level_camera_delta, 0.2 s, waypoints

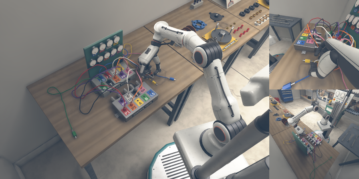R 156 1025 820, 24 88 -40, -86 0 -52, 19, tips 24 38 155, 24 95 156, 8 61 105, -14 57 94, -30 56 85. Base. Camera 1059, 4 82 57, 100 -5 0

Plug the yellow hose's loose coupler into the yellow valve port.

R506503491500500500494t501504500i501495500m500500500r500499500l500500500 B501500500
